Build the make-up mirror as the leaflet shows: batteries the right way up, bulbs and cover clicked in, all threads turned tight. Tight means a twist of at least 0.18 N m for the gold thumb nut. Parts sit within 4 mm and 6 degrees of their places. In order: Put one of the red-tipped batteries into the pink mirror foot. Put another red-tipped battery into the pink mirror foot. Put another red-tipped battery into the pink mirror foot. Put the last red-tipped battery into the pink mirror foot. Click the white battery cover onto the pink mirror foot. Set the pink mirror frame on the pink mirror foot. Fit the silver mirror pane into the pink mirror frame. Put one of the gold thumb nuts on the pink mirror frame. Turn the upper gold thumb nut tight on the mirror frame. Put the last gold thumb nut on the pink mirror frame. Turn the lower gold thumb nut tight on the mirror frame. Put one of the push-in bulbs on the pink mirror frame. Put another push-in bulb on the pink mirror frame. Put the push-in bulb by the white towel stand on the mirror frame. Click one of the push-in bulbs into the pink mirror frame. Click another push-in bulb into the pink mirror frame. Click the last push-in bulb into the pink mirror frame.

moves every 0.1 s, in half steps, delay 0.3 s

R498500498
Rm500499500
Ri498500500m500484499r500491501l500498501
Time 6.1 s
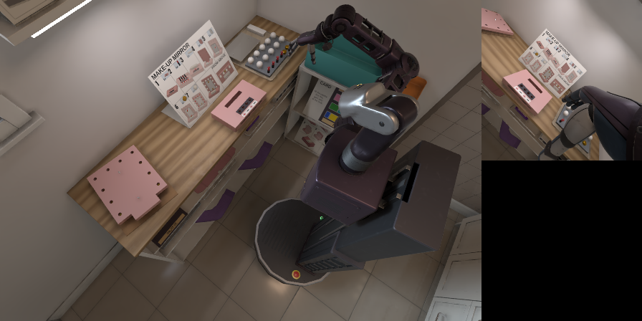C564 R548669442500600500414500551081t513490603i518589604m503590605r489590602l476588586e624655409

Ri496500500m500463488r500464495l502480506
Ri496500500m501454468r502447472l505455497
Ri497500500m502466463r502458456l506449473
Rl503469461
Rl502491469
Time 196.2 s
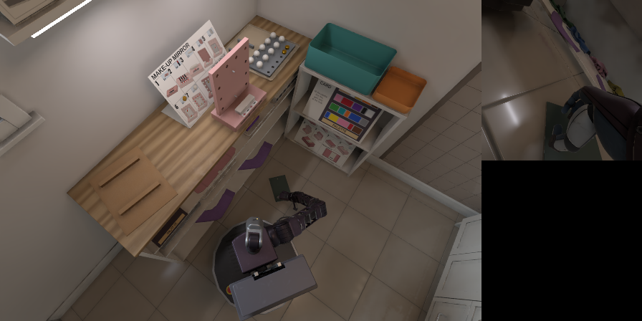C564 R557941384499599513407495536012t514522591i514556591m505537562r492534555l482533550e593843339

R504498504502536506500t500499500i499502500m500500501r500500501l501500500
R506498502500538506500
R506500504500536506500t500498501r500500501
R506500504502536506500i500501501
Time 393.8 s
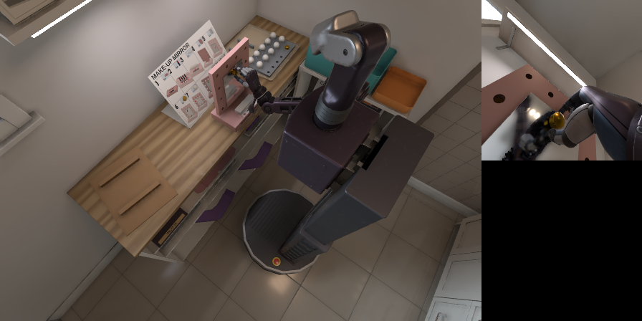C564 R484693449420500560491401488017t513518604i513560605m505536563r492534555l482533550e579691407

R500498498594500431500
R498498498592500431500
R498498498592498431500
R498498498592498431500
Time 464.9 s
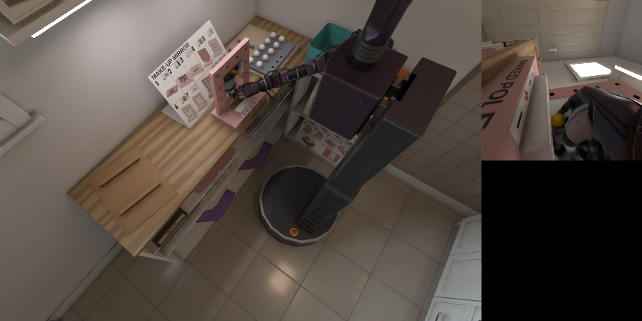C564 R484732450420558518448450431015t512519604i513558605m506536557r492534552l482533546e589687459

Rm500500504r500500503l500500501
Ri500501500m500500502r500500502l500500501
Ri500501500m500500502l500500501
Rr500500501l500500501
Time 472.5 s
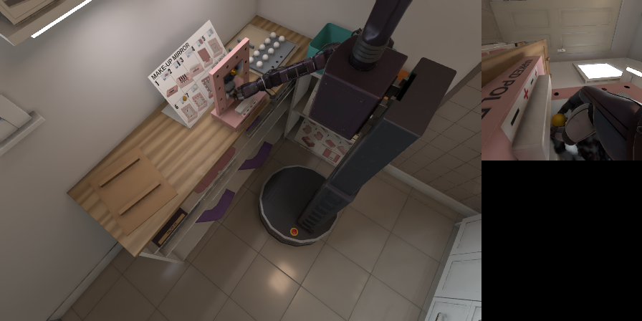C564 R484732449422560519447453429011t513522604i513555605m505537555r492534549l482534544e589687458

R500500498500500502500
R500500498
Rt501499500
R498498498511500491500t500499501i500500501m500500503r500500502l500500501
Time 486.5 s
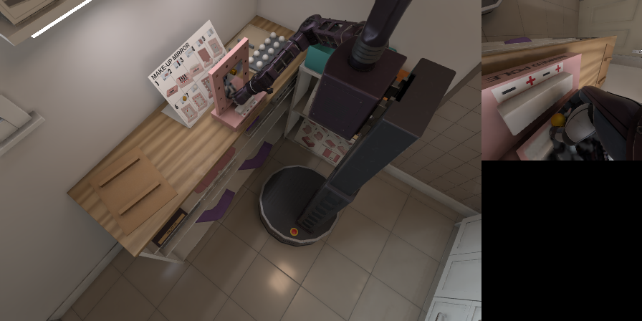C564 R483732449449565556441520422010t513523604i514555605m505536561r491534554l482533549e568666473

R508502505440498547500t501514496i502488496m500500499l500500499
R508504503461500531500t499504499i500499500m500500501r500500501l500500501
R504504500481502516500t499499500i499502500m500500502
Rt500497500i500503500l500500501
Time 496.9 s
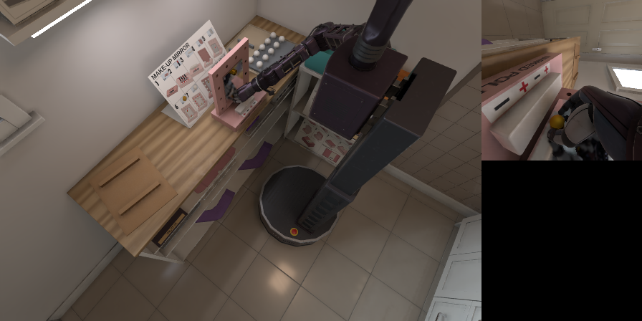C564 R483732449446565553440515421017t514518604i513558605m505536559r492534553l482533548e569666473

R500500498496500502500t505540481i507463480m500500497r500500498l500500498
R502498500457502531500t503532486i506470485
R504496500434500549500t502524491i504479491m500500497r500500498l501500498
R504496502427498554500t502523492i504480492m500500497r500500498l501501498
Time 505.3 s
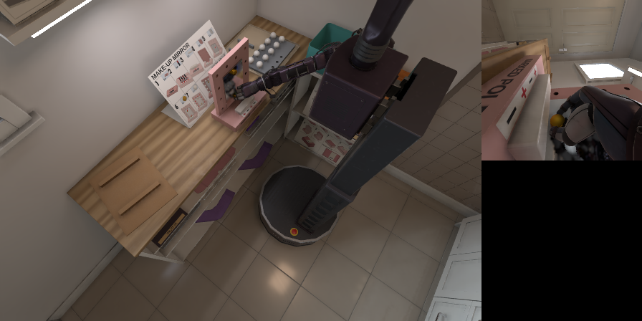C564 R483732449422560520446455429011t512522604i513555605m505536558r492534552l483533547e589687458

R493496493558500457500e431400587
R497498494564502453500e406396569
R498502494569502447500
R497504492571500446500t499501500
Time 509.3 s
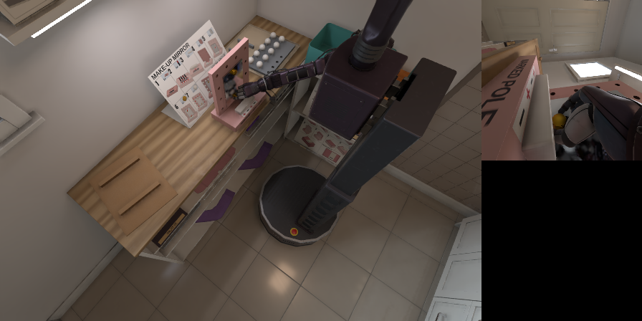C564 R484732450420557518448450430017t514518604i514559605m505537557r492534552l482533547e589689456

R493494491566500451500t499500500i499501500m500500504r500500502e415390583
R497500494571502446500l500500501e389392557
R498504494573502442500l500500501
R498504494569500445500t499505500i500497500m500500502r500500502l500500502
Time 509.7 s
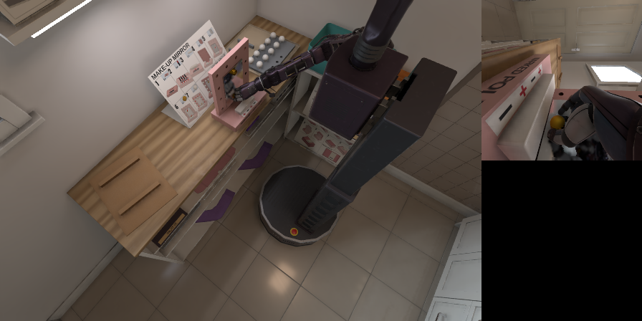C564 R483731449436566540440490420018t514517604i514559605m505537559r492534553l482533547e579674470

R498500496545500464500i500496500
R498498496515500485500t500509498i501492498
R500498498475500516500t502524491i504475490m500500498r500500499l501500499
R502498502444500542500t502527489i504472488m500500497r500500497l501500498
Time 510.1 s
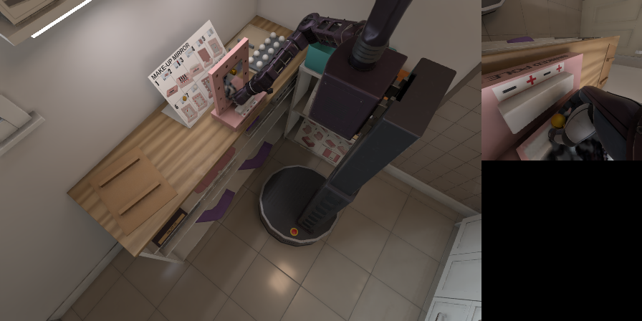C564 R483732449459559570446546429014t513521604i513558605m505537561r492534555l482533549e557660471

R506498502431500553500t501519494i500483494
R504500502431498553500t504527489i499475489m500500497r500500498l500500498
R502500502434498551500t505529487i502473487r500500498l500500498
R504502504438498547500t504527490i503477490m500500498
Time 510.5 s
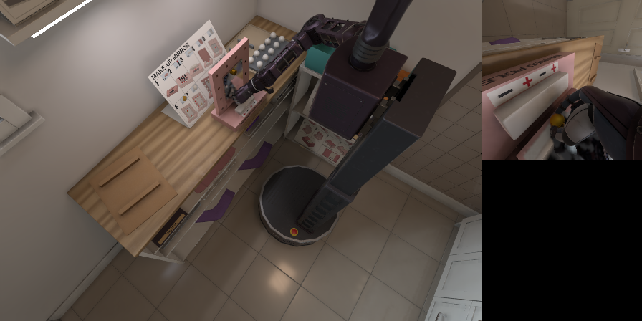C564 R483732449445567550439509421010t512523604i516555605m506537559r492534553l482533548e572667473

R505504506453500536500t501514496i502489496m500500499
R504504504472500524500t499500500i501501501m500500501r500500501l500500501
R498502500504500500500t500498500i501503500m500500502
R495498494536500475500t500497500i501503500
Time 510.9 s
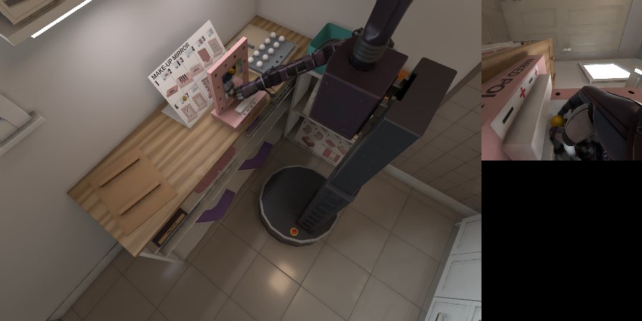C564 R483732449424561521446457428011t513522604i513554604m506537557r492534551l482533546e588686460

R491496491558502459500
R493498491564502453500i501500500e409392577
R497500494567502447500i500499500e386396549
R499504492571500444500
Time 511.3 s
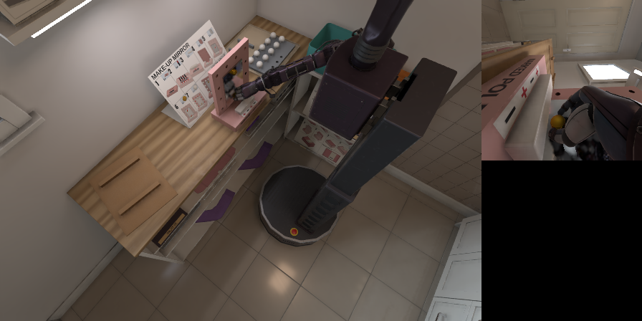C564 R483732449432565534442479422017t514518604i514558605m506537558r492533552l482533547e583678467

R498502494566500449500i498500500m500500504r499500503l500500503
R498500496545500464500t500513497i500490497m500500503r499500502l500500502
R500498496511500487500t502529490i503475490m500500499r500501500l501500500
R502498500470500520500t504538482i506465481r500500497l501500498
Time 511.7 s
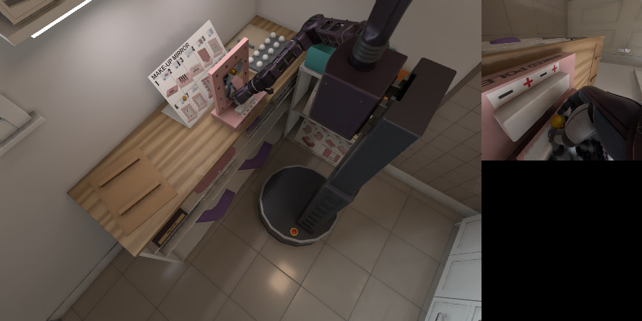C564 R483732449456561566444539427016t513519604i514557605m506537560r492533553l482533548e559661472

R504496500440500545500t503529488i505471487m500500497
R504496502429500554500t502529487i505473487m500500497r500500498l500500498
R502496504431498555500t503529487i504475488r500500498l500500498
R502500504436498549500t503526489i503477490m500500497r500500498
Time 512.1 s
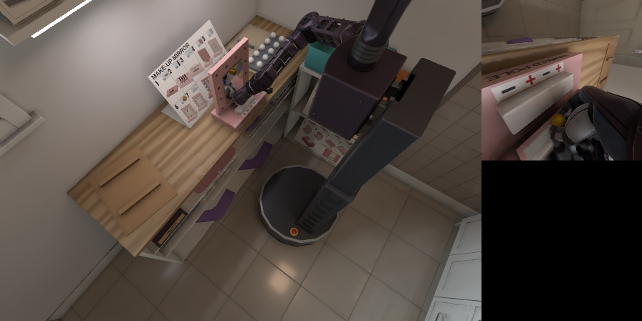C564 R483732449450565557441522423010t513523604i514554604m506537559r492534552l483533547e566664473

R504502504442498545500t503521492i501483493l500500499
R504502504457500535500t502510498i501492498m500500499
R504502504474500522500t501499500i501500500m500500502r500500501l500500501
R500502504487500511500t501497500i501502500m500500502
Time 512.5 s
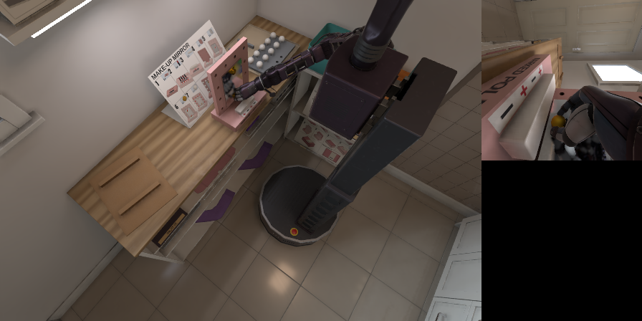C564 R483732449427563525444465425010t511523603i513554604m506537555r492533550l482533545e587683463

Rt501496500
R498500500500502502500
hold
Ri501500500
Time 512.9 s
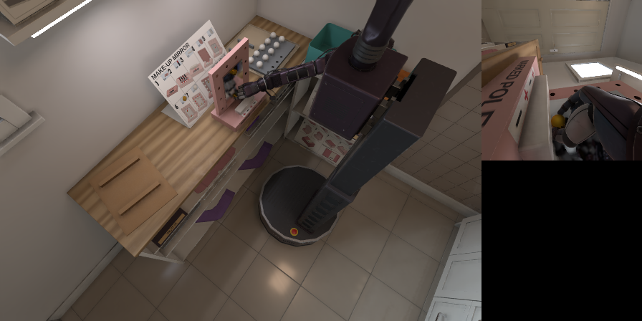C564 R484732450421558518448450430014t512520603i514557605m506537557r492533551l482533546e589689457

hold
hold
R498500498506500495500
R496498496519500486500
R495496494532498475500t500499500
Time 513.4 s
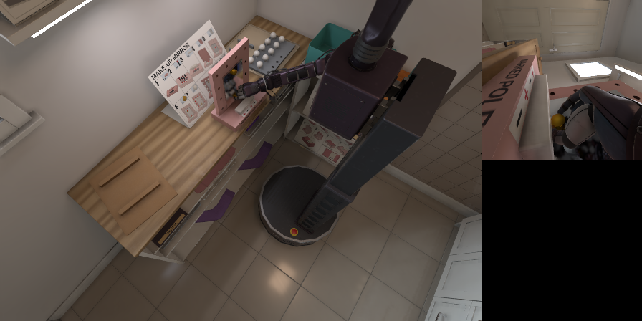C564 R484732450420558518448450431016t512519603i515558605m506537557r492533551l482533546e589689456

R493496491543500467500
R495498494553500460500t500498501i499499500e424402574
R494498496558500457500
R496502498556500456500t499499500i500499500
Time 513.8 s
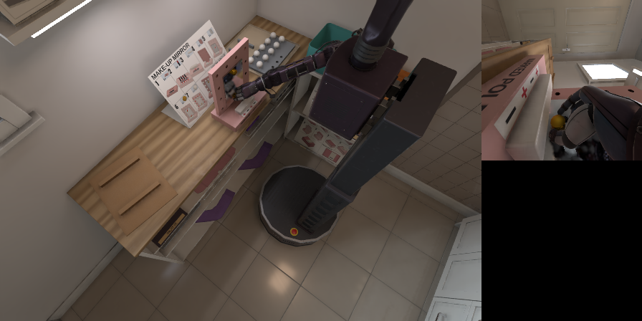C564 R483732449430565531442475423017t512518603i515558605m506537557r492533551l482533546e584680466

R496502498549500460500t499501500i499501500m500500505r500500504l500500504
R498500496539500467500t499505500i499498500m500500506r500500505
R498498496528500476500i499498501
R498498496517500487500i499502500
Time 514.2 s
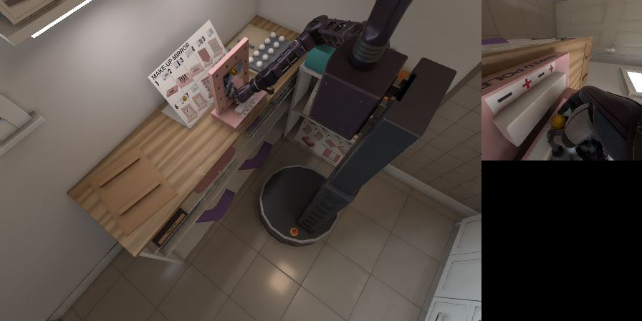C564 R483732449450565558441524423017t514517604i514557605m506536558r492533552l482533547e564662474

Ri500498500
Rt501518495i503481494m500500498r500501498l501500499
Rt503531486i505467485m500500497r500500497l501500498
R498500498490500505500
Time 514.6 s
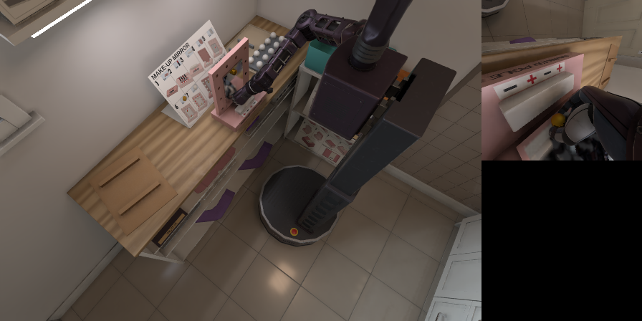C564 R483732450457561567445541427014t513522604i513559605m506537563r492533556l482533550e557658472

R500498498479500514500t501523491i503475489m500500497r500500498l500500498
R500498500472500522500t500518494i502480493r500500498l500500498
R500498500470500524500t500509497i500488496m500500497r500500498
R500498500470498524500t502509498i500489497r500500498l501500498
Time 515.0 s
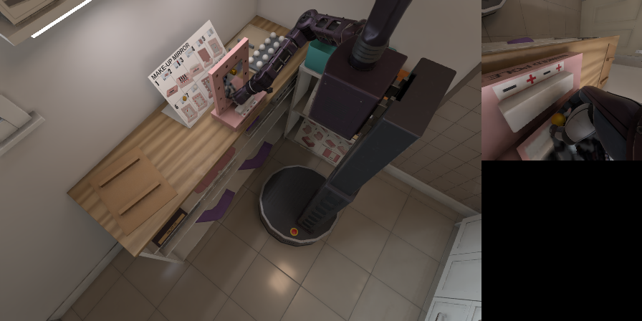C564 R483732450454564562443533425009t514524603i514556605m506537559r492533553l482533548e560659473

R500498502470498524500t504512497i501487496m500500497r500500498
R500500502468500523500t505515496i502486495r500500498l500500498
R500502502470500524500t506519494i502483494m500500498r500500498l500500498
R500502502470500524500t507524491i503478491m500500498r500501498
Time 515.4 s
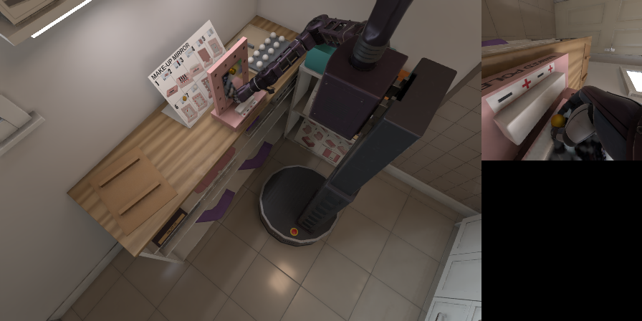C564 R483732449443567547440505420011t511523604i513555605m506537556r492533550l483533546e572666473

R500502504470500524500t508531486i504472486m500501498l500501499
R500504504468500523500t509532486i503471485
R500506502468500523500t508529487i501469484
R498506502478500518500t505514496i501486495
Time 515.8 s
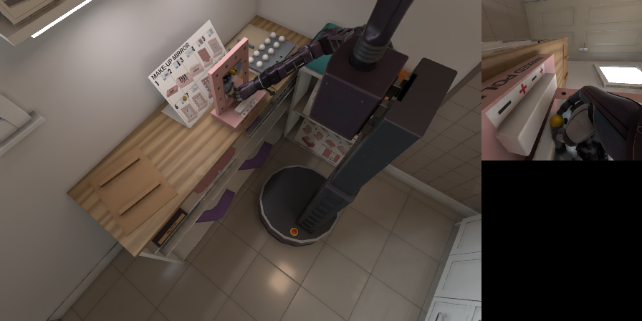C564 R483731450432566533441478422009t510525603i517555605m506537553r492534548l482534544e583677468

R496508502t501499500i502501500m500499501l500499500
Rt502496500i501503500
Rt502496500i501502500
Ri501501500
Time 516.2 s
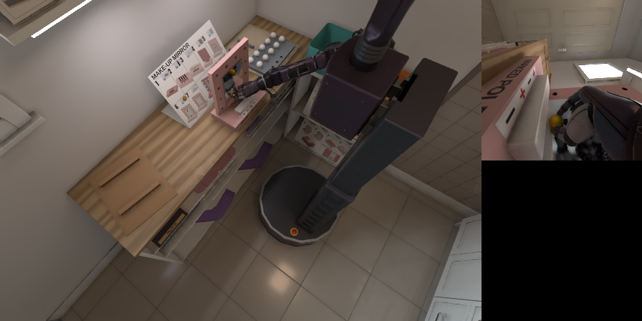C564 R484731450424561523445460427009t508525603i515556605m506537553r492534548l482534544e589685460

hold
Ri501500500
Rt500498501i501500500
hold
Ri500499500
hold
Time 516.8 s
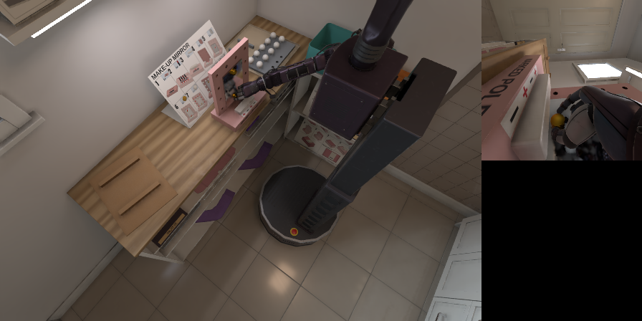C564 R483732450424561523445459427014t511521603i517558605m506537554r492534548l482533544e588686460

Rt499498500
Rt499499500i500499500
R498500498506500495500
R496498496517500487500
R495498494528500478500
R493498493539500471500
R493498493547500464500t498501500
R494498496551500460500
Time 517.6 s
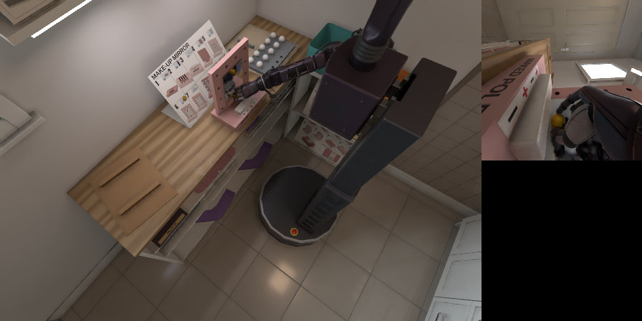C564 R483732449428563528443469424014t511520603i517557605m506537554r492534548l482533544e585680465

R496500496551500460500
R496502496545500464500t499499500i499501500m500500504r500499504l501500503
R496500496535500471500t501497501i495499500m499500509r499500508l500499507
R498498498526500480500
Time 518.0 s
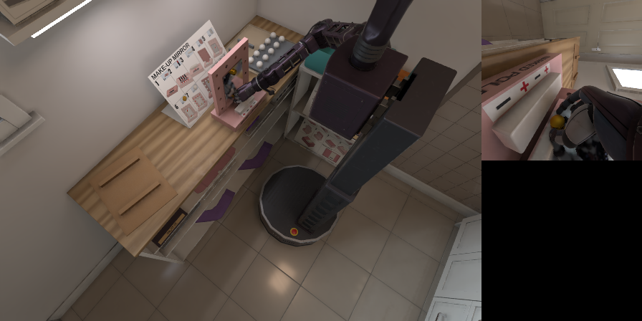C564 R483732449445566551440511421015t512520604i517557605m506537554r492534548l482533544e566662474

R498498498515500489500t500498501i497498500
Rt500507499i500494498m500500501r500500501l500501500
R498500498t502525492i503477491m500500498r500500498l501501498
Rt504539482i506464481m500500497
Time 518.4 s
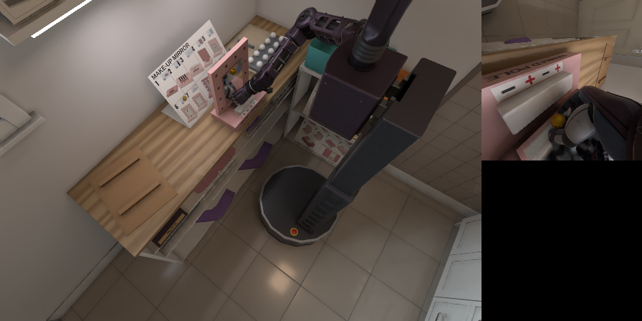C564 R483732450457561566444540427017t513518604i513558605m505536562r491534555l482532550e555656472

R498498498491500507500i507466481r500500497l501500498
R500498498479500516500t502527489i505473488m500500497l501500498
R502498498470498522500t501519494i503481493r500500498
R502498500470498524500t501515495i502485495m500500497r500500498l500500498
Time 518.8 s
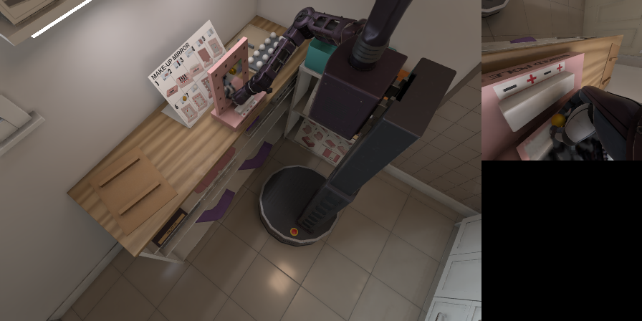C564 R483732450457561566444540427010t514523604i513555604m505537560r491534554l482533548e556656473

R500498500470500524500t503517494i502482493r500500498l500500498
R500498500470500524500t505518494i502480493m500500497r500500498
R500500502470498524500t505521493i502478491r500500498l500500498
R500500502470498524500t506524492i502477490m500500498r500501498
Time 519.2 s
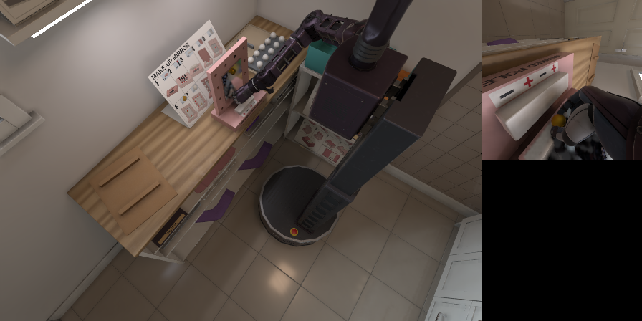C564 R483732450447566553440516421010t511523603i514555605m505537557r491534551l482533546e568663474

R498500502470500524500t507526490i503475488m500501498r500501498l500501499
R498502504470500524500t508525490i504477490l500501499
R498504504470500524500t508524491i502479491r500501499
R498506504470500524500t508521493i501481492
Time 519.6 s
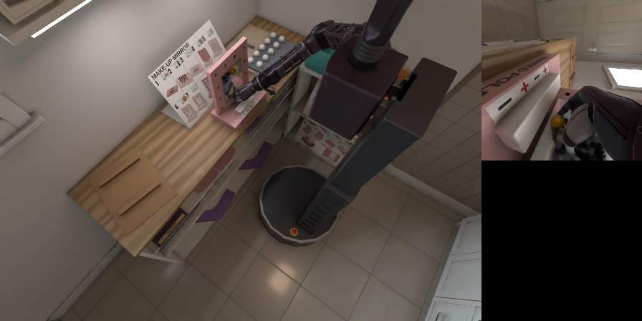C564 R483731449436566538440488421010t509523603i514554604m505537554r492534549l482533544e581674470

R498506502479500516500t504509498i500491497
R496508502489502507500t500499500i501500500r500499500
Rt500496500i501502500
Rt501495500i501503500
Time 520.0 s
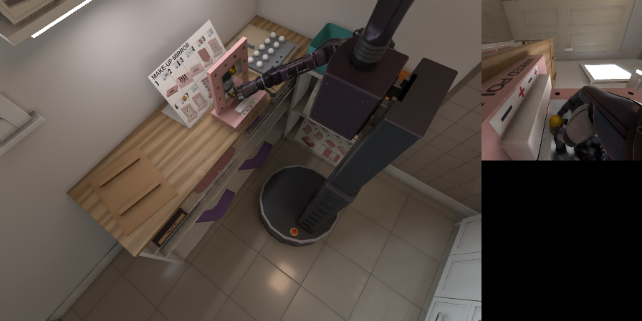C564 R484731450425562524445462426009t509525603i513554604m505538553r492535548l482534543e589685460

Ri501502500
Ri501501500
Rt499497501i501500500
hold
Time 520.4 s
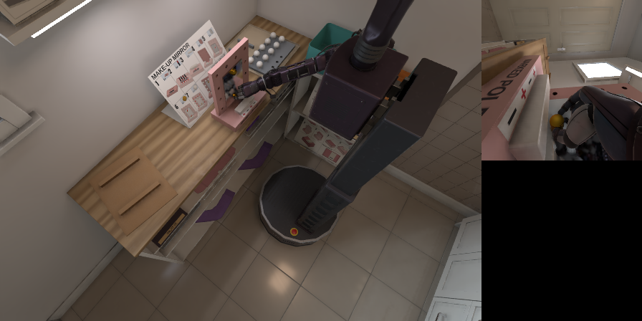C564 R483732450424561523445459427014t509521603i514558605m505538553r492534548l482534543e589686459

Rt499497501
hold
Rt498496500i500499500
hold
Rt501495502i498502501m500499505r500500504l500499504
R496500498506500495500t502495502i497503501m500499510r500500507l501498507
R494500498517498487500t502496502i498503500
R493498493530498478500t501498501
R493498491540500471500r500500502
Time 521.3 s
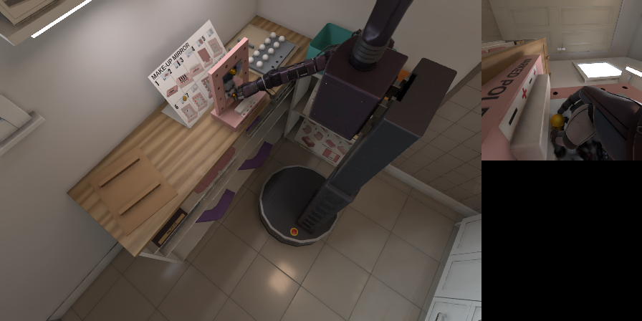C564 R483732450425561524444460427018t511517604i514559605m505537556r492534550l482533545e588686460

R493500493547500464500t499501500
R494502496551500460500
R498502498551500460500t498502499
R498502498547500464500t498505499i500499500
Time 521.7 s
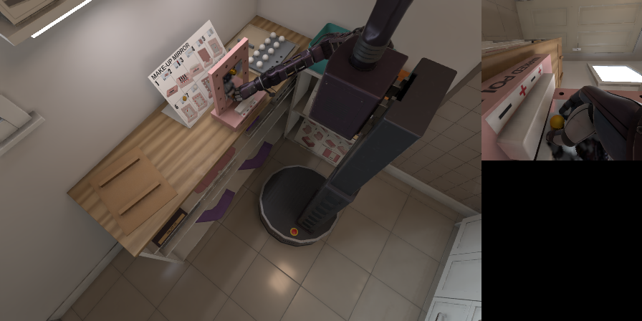C564 R482732449435566538440487421022t514514605i513562605m505536562r492534555l482532550e576670472

R498500500537500471500t498507499i500496500
R498500498526500480500e441464485
R498500498515500487500i500496500
Rt499499500i500496500
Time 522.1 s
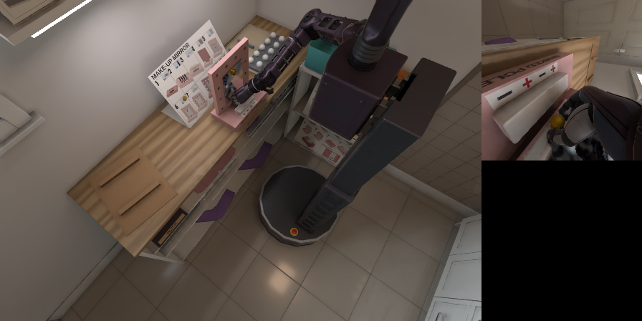C564 R483732449452563561443530424018t514518605i513561605m505536563r492534556l482532550e556655473

Rt499502500i500499500
R498500498500500500500t500520494i502482494m500500498r500500498l500501499
R498500500491500507500t503535484i505468484m500500497l500500498
R500498500479500516500t504540478i507463478r500500497
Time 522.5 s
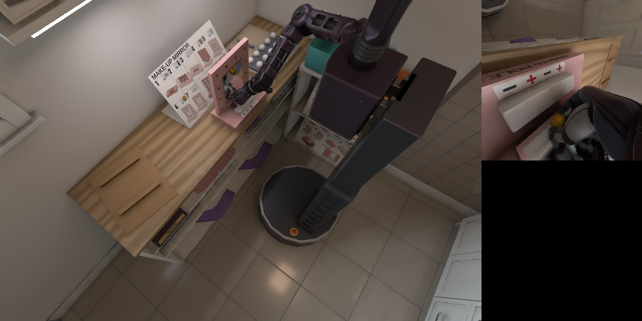C564 R483732449457561566445541427014t514521605i513557605m505536563r492534556l482532550e551652472

R500498500472500522500t503536481i506467482m500500497l501500498
R500498498470498522500t503532485i505469485r500500498l501501498
R500498498468498523500t502524491i503476491m500500497r500500498
R498498500468498523500t504519494i502482494r500500498l500500498
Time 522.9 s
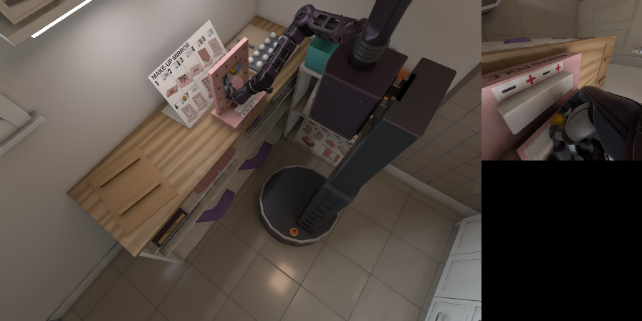C564 R483732450451564559442526423009t514525604i514556605m505537559r492534553l482532548e559656474

R498498500470498524500t505518494i501483494m500500497r500500498l500500498
R496498500470500526500t505516495i500484494r500500498
R496500500468500525500t506514496i500488496m500500498r500500498l500500498
R498502502468498523500m500501498r500501498l500501498
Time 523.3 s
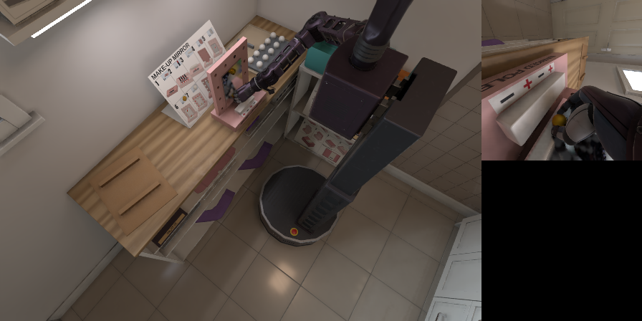C564 R483732450442567545440502420010t511524604i515555605m505537556r492534551l483533546e573666474

R498504504470500524500t507520494i502486496
R498504502470500524500t507521494i502485495
R498506502478500518500t504509498i501492498
Rt500498500i500500499m500499501r500499501l500499501
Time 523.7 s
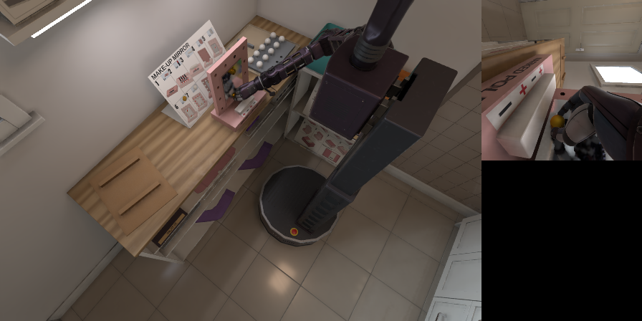C564 R483731449430565530442475422011t510523604i513555605m505537554r492535548l482534543e585681465

R494504500496502502500t501496500i500502499
Rt501494500i500503500
hold
hold
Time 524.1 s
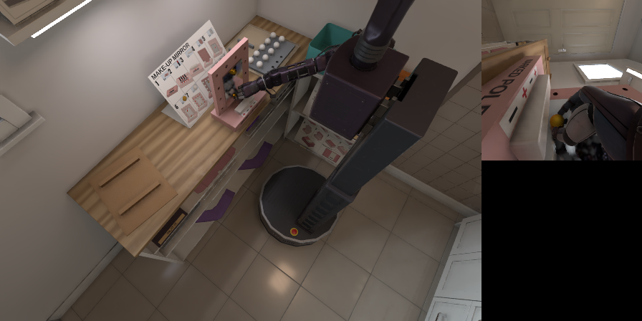C564 R483732450424561523446460426012t510522604i513556605m505537554r492534549l482534544e589687458

Rt498497501
Rt498497501
hold
Rt497497500
hold
Rt497496500
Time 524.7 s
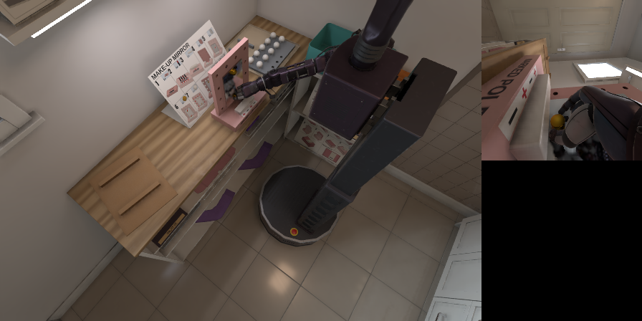C564 R483732450424561523445459427017t512518604i513559605m505537554r492534549l482533544e589687458

hold
R506494498t497496500
R518484495t496497500
R527474488t499499500m500500501
R528466482t502501500i500501500m500500504r500500503l500500502
R526458478t503502500i499502500m500500505l500500503
R522452474t503502500m500500505r500499503
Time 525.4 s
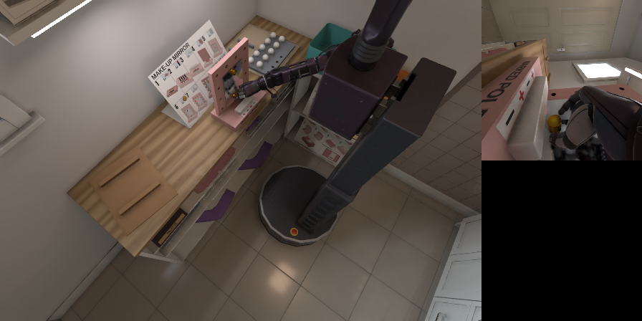C564 R487729449424561523445459427021t508515604i513559605m505537554r492534549l482533544e593685460

R518456475m500500504r500500502
R514466481m500500502l500500501
R507480489m500500502r499501503l500500503
R502492494502498500500
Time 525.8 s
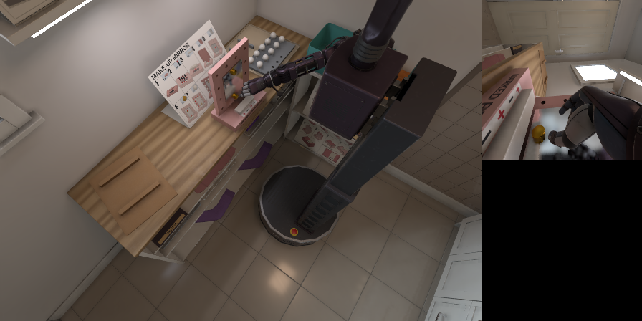C564 R492720444424561523445459427020t512516604i512561605m505536560r492533553l482533547e598679465

R498498498r500500502
hold
hold
hold
